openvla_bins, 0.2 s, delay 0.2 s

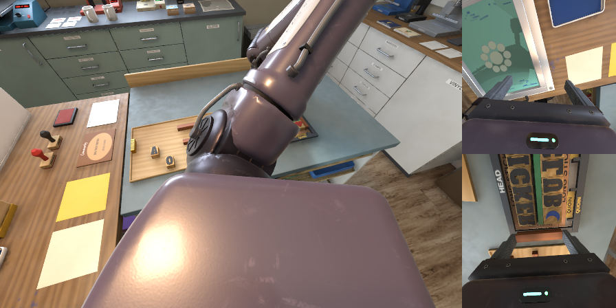R 103 -134 716, 0 60 80, 29 77 -57, 95. L -459 314 247, 0 60 80, 9 -80 60, 110. Base. Head -85 53. Camera 1423, 0 -60 -80

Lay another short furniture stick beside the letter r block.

128 128 128 128 128 128 200 128 128 128 128 128 128 255 128 128 128 128 128
